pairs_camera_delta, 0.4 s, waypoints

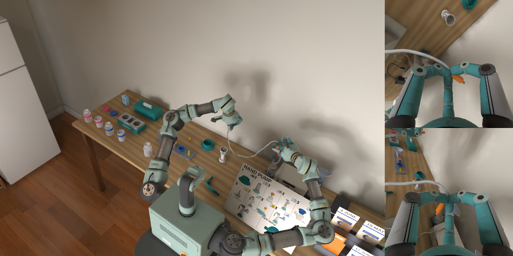R 447 80 1530, -28 -39 87, 96 -14 25, 0, tips 0 -11 133, 6 4 133, -4 4 134. L 224 -15 1633, 25 45 86, -63 -59 50, 0, tips 0 12 132, 2 -2 132, -7 -6 131. Base. Camera 1468, 1 -75 -67

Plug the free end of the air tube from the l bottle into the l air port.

R: position x=+1 y=+0 z=+0 rotation rx=+0.0 ry=-0.1 rz=+0.0 grip=+3 thumb thumb_x=+0 thumb_y=+13 thumb_z=-9 index index_x=-17 index_y=-10 index_z=-15 middle middle_x=+17 middle_y=-11 middle_z=-16 | L: position x=+1 y=+0 z=+0 rotation rx=+0.0 ry=-0.1 rz=+0.0 grip=+13 thumb thumb_x=+0 thumb_y=-18 thumb_z=-14 index index_x=-23 index_y=+13 index_z=-24 middle middle_x=+21 middle_y=+13 middle_z=-21 | base forward=+30 left=-102 turn_left=+0.1
